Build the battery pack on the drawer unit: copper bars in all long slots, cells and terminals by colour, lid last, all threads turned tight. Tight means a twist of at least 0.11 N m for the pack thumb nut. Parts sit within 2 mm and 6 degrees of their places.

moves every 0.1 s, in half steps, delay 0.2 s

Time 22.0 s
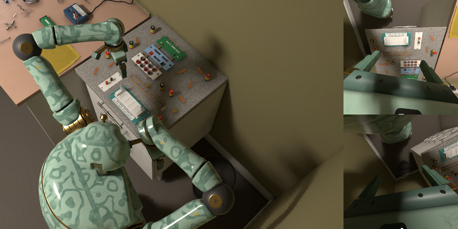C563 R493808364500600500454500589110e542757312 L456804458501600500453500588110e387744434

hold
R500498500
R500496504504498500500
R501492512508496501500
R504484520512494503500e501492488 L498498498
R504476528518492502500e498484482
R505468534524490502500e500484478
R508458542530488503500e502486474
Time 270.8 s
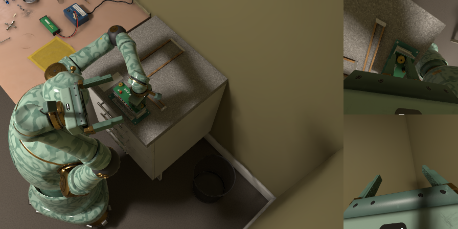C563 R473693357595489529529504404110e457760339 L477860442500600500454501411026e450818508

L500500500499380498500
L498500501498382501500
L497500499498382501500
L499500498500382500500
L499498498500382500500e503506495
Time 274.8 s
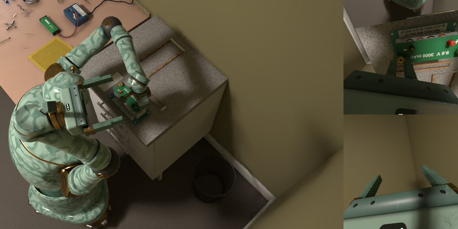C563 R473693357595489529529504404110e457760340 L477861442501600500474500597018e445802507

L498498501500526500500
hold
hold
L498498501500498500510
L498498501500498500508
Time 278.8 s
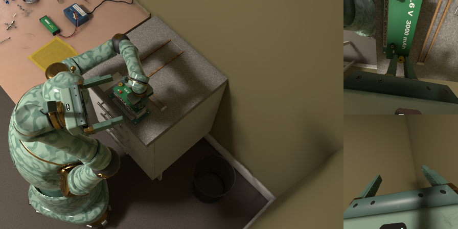C563 R473693357595489529529504404110e457760339 L477861442500600500578499563018e452829506

L498498501503614501500
L498498501503618501500
L498500501502618499500
L498500501502618499500
L498500501502618499500
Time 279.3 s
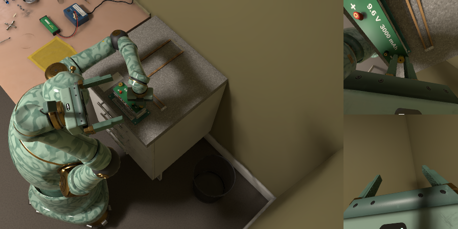C563 R473693357595489529529503404110e457760339 L477861442500600500599500490018e451823507

L498498501502618499500
L498498501503618501500e496480501
L498500501503616501500
L498500501502616499500
L498498501500616500500
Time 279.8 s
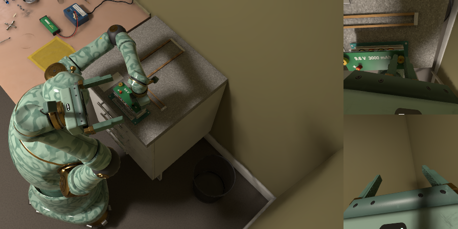C563 R473693357595489529529504404110e457760339 L477861442500600500536500407018e449816508

L498500501501618502500
L498500501503618501500
L498500501502618499500
L498498501502616499500
L498498501502616499500
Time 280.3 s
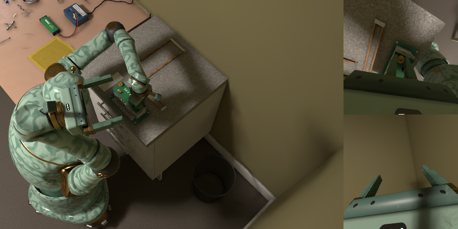C563 R473693357595489529529504404110e457760340 L477861442500600500434500425018e448810508

L498498501503618501500
L498500501503618501500
L498500501501618502500
L498500501501618502500
L498498501502616499500
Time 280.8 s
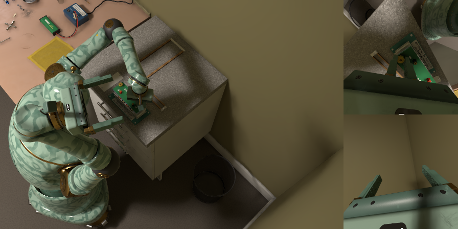C563 R473693357595489529529504404110e457760340 L477861442501600500403500523018e446805507

L498500501502618499500
L498500501503618501500
L498500501503618501500
L498498501503608501500
L498498501502568499500
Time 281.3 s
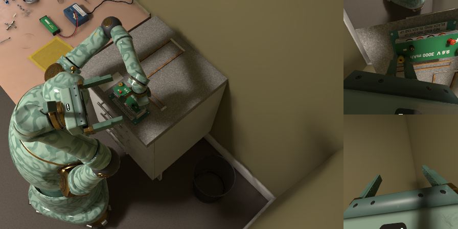C563 R473693357595489529529504404110e457760340 L477861442501600500476500597018e445802507

L498498501500526500500
hold
hold
L498498501500498500510
L498498501500498500508
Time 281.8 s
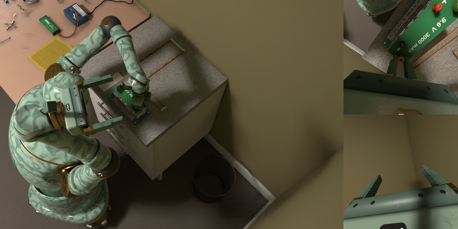C563 R473693357595489529529504404110e457760340 L477861442501600500528500596018e445801506

L498498501500492500500
L500500500500452500500
L500500500500408500500
L500500500500386500500
L499498498499384498500
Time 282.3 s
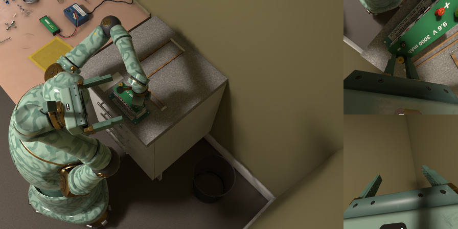C563 R473693357595489529529503404110e457760340 L477861442500600500513500599026e445801507

L497498499499384498500
L498500501497384499500
L500500500498382501500
L500500500498382501500
L499498498499384498500
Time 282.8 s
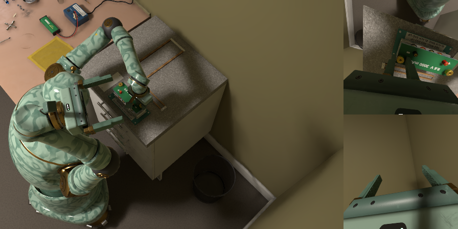C563 R473693357595489529529504404110e457760340 L477861442501600500420500559026e446804507

L497498499499384498500
L498500501500382500500
L498500501500382500500
L500498500499384498500
L499498498499384498500e507526502
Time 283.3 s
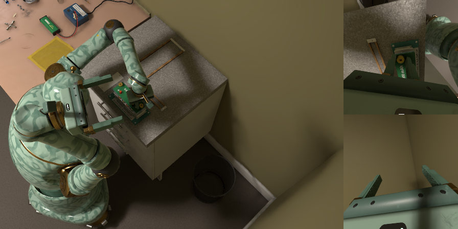C563 R473693357595489529529504404110e457760340 L477861442500600500410500456026e447808508

L500500500498382501500
L500500500498382501500
L498500501499384498500
L497500499500384500500
L497498499500382500500
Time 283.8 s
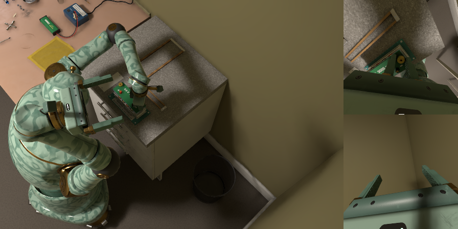C563 R473693357595489529529503404110e457760339 L477861442500600500498500400026e448814508

L500498500500382500500
L500500500499384498500
L499500498499384498500
L497500499500384500500
L498498501500382500500
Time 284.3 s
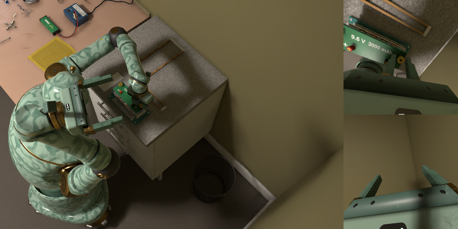C563 R473693357595489529529503404110e457760339 L477861442501600500588500452026e450820508

L500498500497382499500
L500500500497392499484e508534491
L498500501500432500500
hold
L500500500500496500500
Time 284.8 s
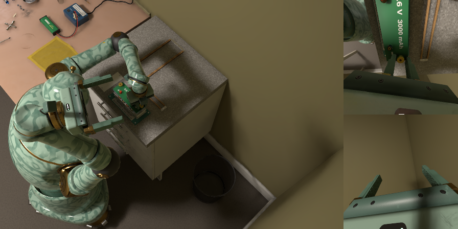C563 R473693357595489529529503404110e457760339 L477861442501600500584499554018e452828506

L500500500500508500500
L500500500500550500500
L500500500502592499500
L500500500502612499500
L498500501502618499500
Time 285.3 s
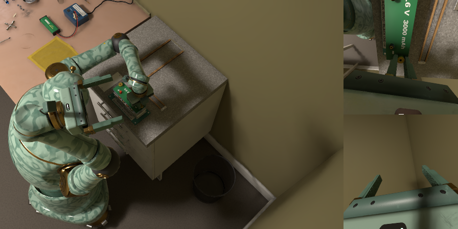C563 R473693357595489529529503404110e457760339 L477861442500600500586500551018e452827506

L498500501502618499500
L498500501503618501500
L498500501503618501500
L498500501502616499500
L498500501502616499500
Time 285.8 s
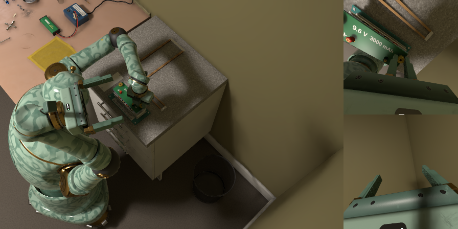C563 R473693357595489529529503404110e457760339 L477861442500600500586500448018e450819508

L498500501502618499500
L498500501503618501500
L498500501503616501500
L498500501503616501500
L498500501502618499500
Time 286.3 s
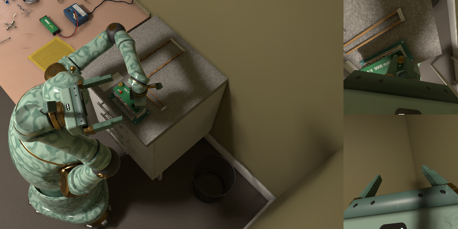C563 R473693357595489529529504404110e457760339 L477861442501600500493500400018e448813508

L498500501502616499500
L498500501503616501500e497488499
L498500501503618501500
L498500501501618502500
L498500501501618502500
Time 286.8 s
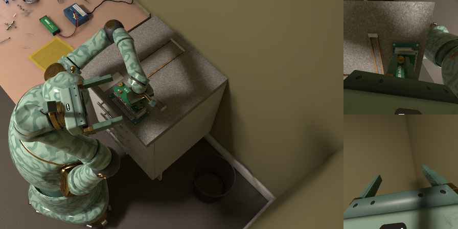C563 R473693357595489529529504404110e457760339 L477861442501600500409501459018e447808508

L498500501502618499500
L498500501502616499500
L498500501503616501500
L498500501503618501500
L498500501503618501500
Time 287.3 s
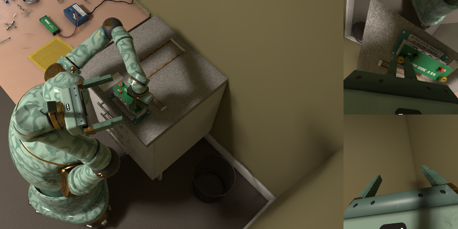C563 R473693357595489529529504404110e457760340 L477861442501600500422501562018e446804507

L498500501503616501500
L498500501503608501500
L498500501500570500500
L498500501500526500500
hold
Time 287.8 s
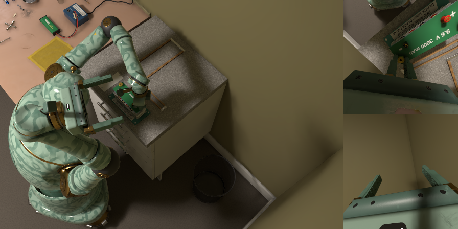C563 R473693357595489529529504404110e457760340 L477861442500600500517500599018e445801506

hold
L498500501500500500510
L498500501500500500508
hold
L500498500
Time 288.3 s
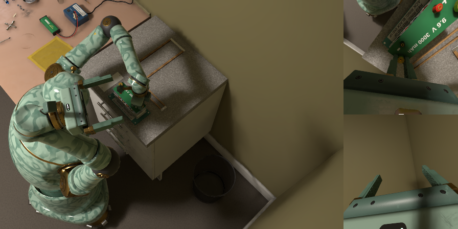C563 R473693357595489529529504404110e457760340 L477861442500600500528500596028e445801507

L500498500500474500500
L500498500500426500500
L500500500500394500500
L499500498500384500500
L499498498499382498500
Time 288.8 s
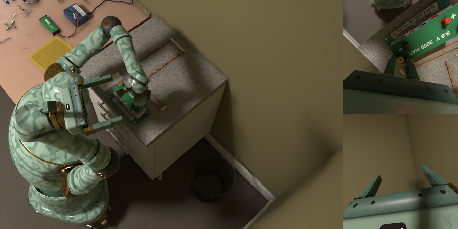C563 R473693357595489529529503404110e457760340 L477861442500600500493500600026e445801507

L498498501499382498500
L498500501499384498500
L498500501498384501500
L500498500498382501500
L500498500499382498500
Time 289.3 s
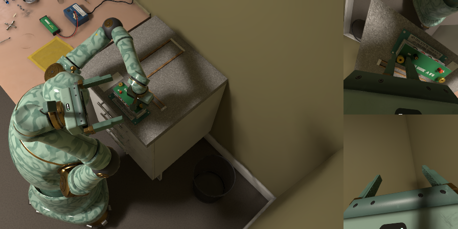C563 R473693357595489529529503404110e457760340 L477861442500600501409500541026e446804507

L499500498499384498500
L497500499499384498500
L498498501500382500500
L500498500500382500500
L499500498499384498500
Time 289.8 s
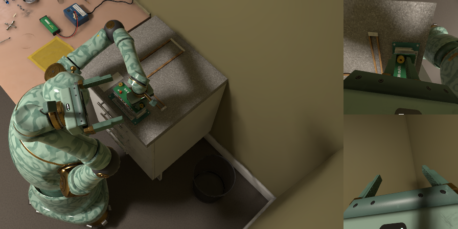C563 R473693357595489529529503404110e457760340 L477861442501600501422501437026e447808508

L499500498499384498500
L498500501497384499500
L498498501497384499500e506530500
L498498501500382500500
L499500498500382500500
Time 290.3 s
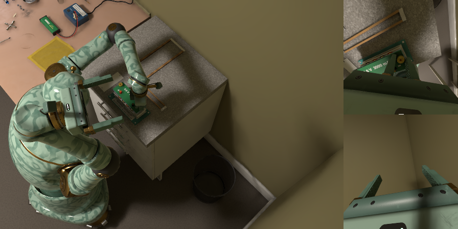C563 R473693357595489529529504404110e457760340 L477861442501600500519500402026e448813508

L499500498500384500500
L500500500500384500500
L500500500499384498500
L498500501499384498500
L498498501497382499500
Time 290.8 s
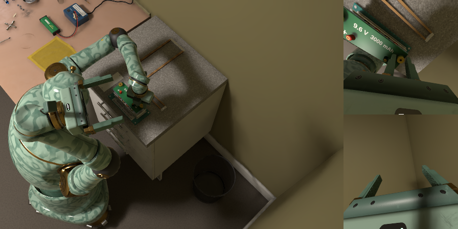C563 R473693357595489529529503404110e457760339 L477861442500600501596500472026e450820507

L500498500498382501500
L499500498500410500485
L497500499500456500500
hold
hold
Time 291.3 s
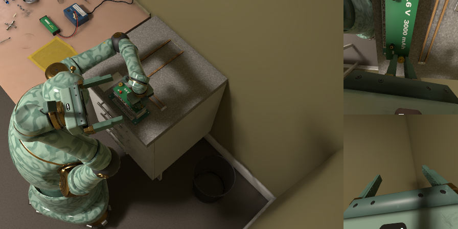C563 R473693357595489529529503404110e457760339 L477861442500600501579499561018e452827506

L500500500500526500500
L500500500500570500500
L500500500502600499500
L498500501502610499500
L498500501502612499500
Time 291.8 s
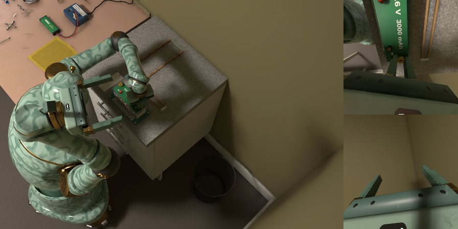C563 R473693357595489529529503404110e457760339 L477861442500600500594500534018e451826507

L498500501502612499500e496478501
L498500501503612501500
L498500501503612501500
L498500501502612499500
L498500501502612499500
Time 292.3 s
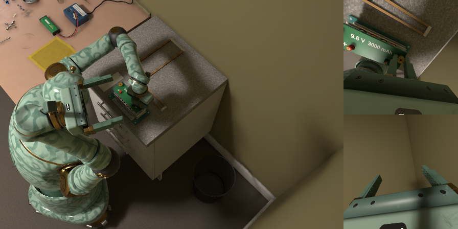C563 R473693357595489529529504404110e457760339 L477861442500600500576500436018e450819508

L498500501502612499500
L498500501501612502500
L498500501503612501500
L498500501502610499500
L498500501502610499500
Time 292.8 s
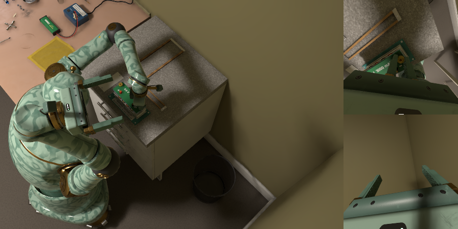C563 R473693357595489529529504404110e457760339 L477861442500600500483500401018e448813508

L498500501503612501500
L498500501503612501500
L498500501503612501500
L498500501500602500500
L498498501500584500500
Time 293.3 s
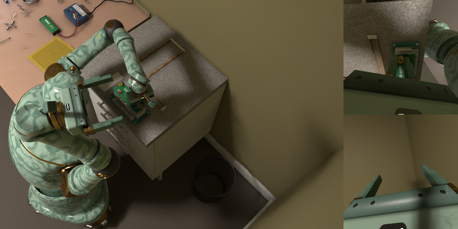C563 R473693357595489529529504404110e457760339 L477861442500600500407501464018e447807508

L498498501500570500500
L498498501502564499500
L498498501502564499500
L498498501503564501500
L498498501503564501500
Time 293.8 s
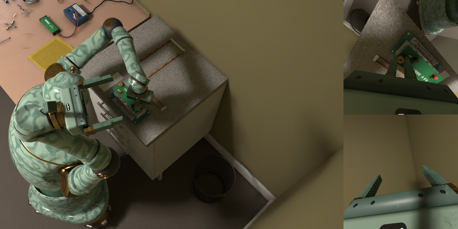C563 R473693357595489529529504404110e457760339 L477861442501600500407501536018e446805507

L498498501500564500500
L498498501500564500500
L498498501500564500500
L498498501503564501500
L498500501503564501500
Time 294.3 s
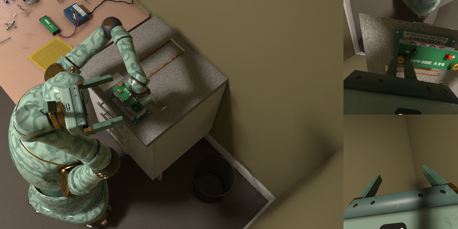C563 R473693357595489529529504404110e457760339 L477861442501600500443500582018e445803507

L498500501500556500500
L498498501500494500500
hold
hold
hold
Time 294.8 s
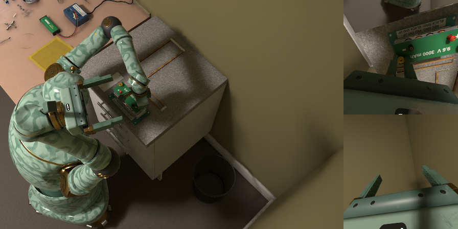C563 R473693357595489529529503404110e457760339 L477861442500600500469500595018e445801507

hold
L500498500500520500500
L500498500500540500500
L500498500500548500500
L498498501502546499500
L498498501502530499500
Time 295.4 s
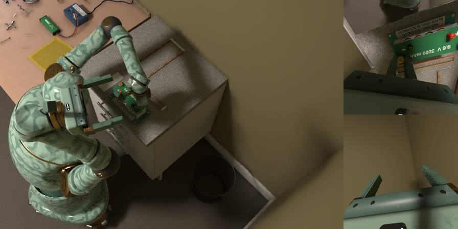C563 R473693357595489529529503404110e457760339 L477861442500600500481500598018e445801506

L498498501500512500500
L498500501500504500500
hold
L498500501500502500510
L498500501500500500508
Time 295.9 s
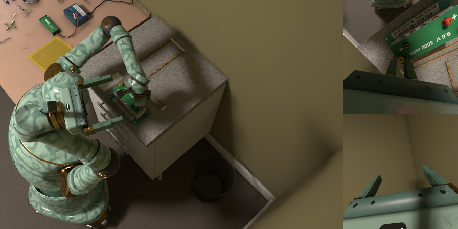C563 R473693357595489529529504404110e457760339 L477861442500600500503500600019e445801506

hold
hold
L499496498
L500484500
L498472501500500500524
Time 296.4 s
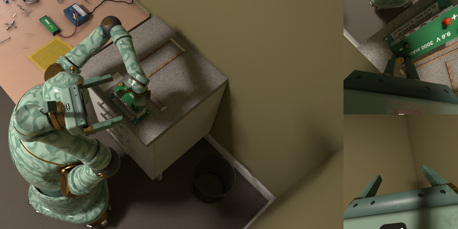C563 R473693357595489529529504404110e457760339 L477861442500600500503500600027e445801506

L495458506500498500500
L495448516500494500500
L489450537500486500500
L479458561500478500500
L472468584500470500500
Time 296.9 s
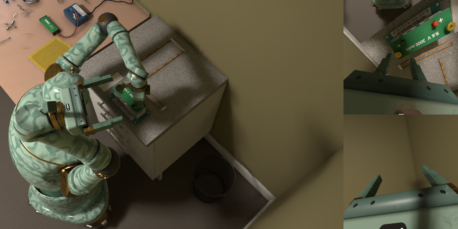C563 R473693357595489529529504404110e457760339 L476851445500600500500500600051e442796507

L469478596500464500500
L467488601501462502500
L467496602503460501500
L467500603502460499500
L467500601502464499500
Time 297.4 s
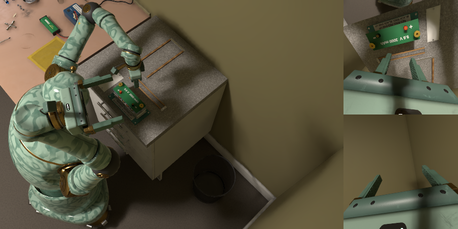C563 R473693357595489529529503404110e457760339 L469845468500600500470500595051e424797521

L469500594501478502500
L474500584
L480500563503498501500
L486500542
L492498521
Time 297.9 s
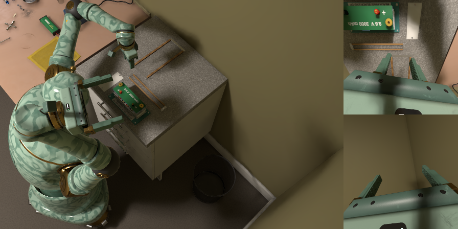C563 R473693357595489529529503404110e457760339 L461845493500600499450501587051e403804532

hold
L499500503
hold
hold
hold
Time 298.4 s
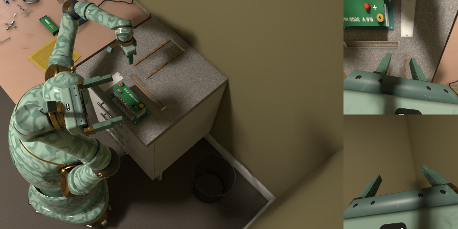C563 R473693357595489529529503404110e457760339 L460845497500600500450500587051e399805533

L499498498
hold
hold
hold
hold
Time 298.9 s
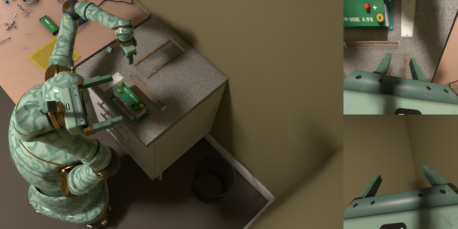C563 R473693357595489529529503404110e457760339 L460845497500600501450499587051e400805533

done
